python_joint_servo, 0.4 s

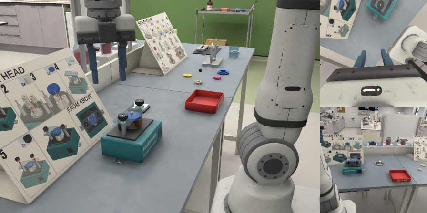R joints -14 -9 105 0 84 72, 393 85 288, 0 0 -100, -84 -54 0, 45. Torso joints 391. Camera 103 647 484, 28 -88 -39, -95 -30 -1
arm.servo_j([-0.251, -0.165, 1.840, 0.000, 1.467, 1.248])
arm.gripper.move(0.045)
torso.move(0.391)

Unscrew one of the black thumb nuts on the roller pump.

arm.servo_j([-0.095, -0.190, 1.917, -0.004, 1.413, 1.953])
arm.gripper.move(0.043)
